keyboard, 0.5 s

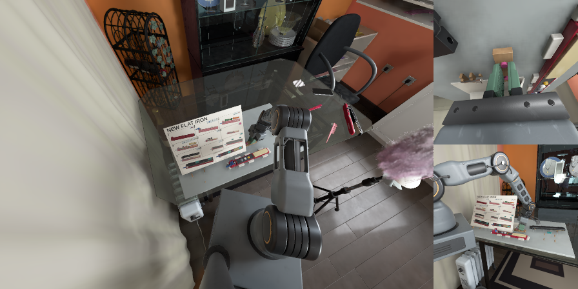R 225 789 522, -24 96 -14, 47 -1 -88, 11. Base. Head 12 58. Camera 828, 0 85 53, 100 0 0

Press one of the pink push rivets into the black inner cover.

> a1 r11 s2 x11
